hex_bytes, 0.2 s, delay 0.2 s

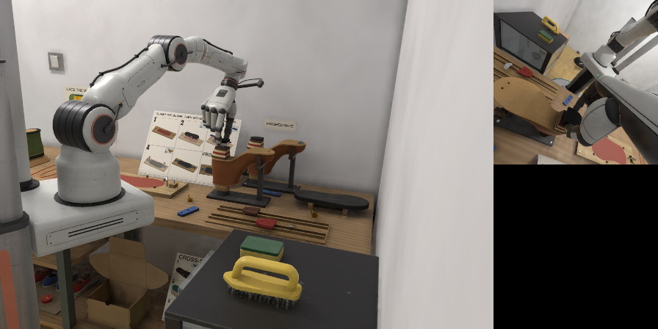R -73 346 1472, -1 100 1, -40 0 -92, 21, tips 21 37 176, 21 96 178, 10 63 93, -14 60 83, -31 58 75. Base. Camera 577, 1 29 96, 100 -5 0

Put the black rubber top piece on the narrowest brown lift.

80A7FC84E7FE80180EF528008008008008008007FA7FA80F800800800800800800800800800
